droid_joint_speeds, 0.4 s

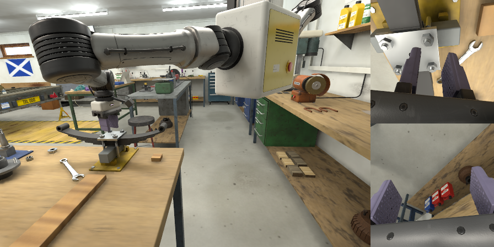R joints 19 125 -22 139 114 -66 31, 275 -415 336, 0 0 -100, 0 -100 0, 94. L joints 63 88 -78 122 81 -78 -123, 360 451 163, 0 1 -100, -37 93 0, 31. Torso joints 446. Base. Camera -347 710 383, 70 -65 -30, -69 -72 -4

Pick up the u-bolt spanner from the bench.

[0.00, 0.00, 0.00, 0.00, 0.00, 0.00, 0.00, 0.00, -0.02, 0.00, 0.06, -0.18, 0.06, -0.01, 0.83, 0.67, 0.000, 0.000, 0.000, 0.000]
